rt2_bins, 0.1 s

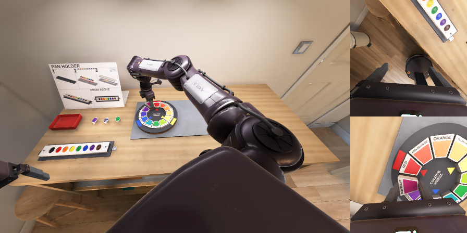R 647 -332 67, 0 0 -100, -98 17 0, 49. L 455 236 227, 0 0 -100, 0 -100 0, 110. Base. Head -44 50. Camera 112 -53 625, 46 -45 -77, -69 -72 0

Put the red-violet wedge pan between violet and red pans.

0 128 128 124 128 128 128 171 128 128 128 128 128 128 0 128 128 128 128 128
